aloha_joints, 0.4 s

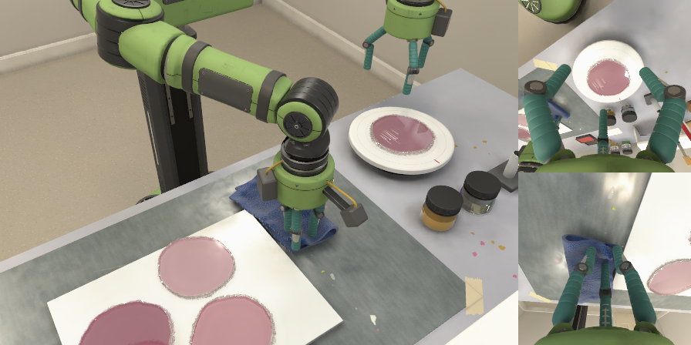R joints 89 8 -101 41 -83 81 -9, 624 -102 878, 1 0 -100, 67 -75 1, 30. L joints 87 46 -75 99 90 -103 52, 488 216 982, 0 0 -100, 0 100 0, 102. Torso joints 696. Camera 997 -416 1451, -62 40 -68, 54 84 0
[1.511, 0.808, -1.302, 1.723, 1.564, -1.801, 0.909, 1.00, 1.553, 0.138, -1.764, 0.714, -1.441, 1.420, -0.160, 0.30, 0.696]

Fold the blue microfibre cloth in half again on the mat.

[1.511, 0.808, -1.301, 1.724, 1.564, -1.801, 0.909, 1.00, 1.584, 0.138, -1.752, 0.708, -1.431, 1.455, -0.242, 0.30, 0.696]
